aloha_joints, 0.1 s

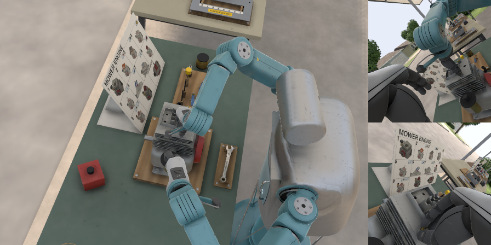R joints 140 -4 -107 83 109 -111 149, 484 -25 1016, 1 0 -100, 30 -95 0, 6, tips 16 37 124, 21 56 125, 4 59 126. L joints 106 65 -53 105 123 -73 -20, 479 211 1127, 13 -32 -94, -35 87 -34, 82, tips 15 2 125, 21 -96 126, 4 -96 125. Torso joints 185. Base. Camera 459 779 2169, 1 -59 -81, -99 -14 9
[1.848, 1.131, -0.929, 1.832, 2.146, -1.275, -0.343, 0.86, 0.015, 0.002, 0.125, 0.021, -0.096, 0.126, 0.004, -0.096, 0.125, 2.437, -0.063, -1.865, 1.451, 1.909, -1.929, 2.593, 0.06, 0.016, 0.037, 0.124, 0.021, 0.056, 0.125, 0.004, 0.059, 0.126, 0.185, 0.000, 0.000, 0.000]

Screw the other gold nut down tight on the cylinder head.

[1.846, 1.132, -0.929, 1.833, 2.147, -1.273, -0.344, 0.86, 0.015, 0.002, 0.125, 0.021, -0.096, 0.126, 0.004, -0.096, 0.125, 2.414, -0.143, -1.941, 1.243, 2.091, -2.013, 2.817, 0.00, 0.017, 0.046, 0.120, 0.021, 0.052, 0.123, 0.004, 0.054, 0.123, 0.186, 0.000, 0.000, 0.000]
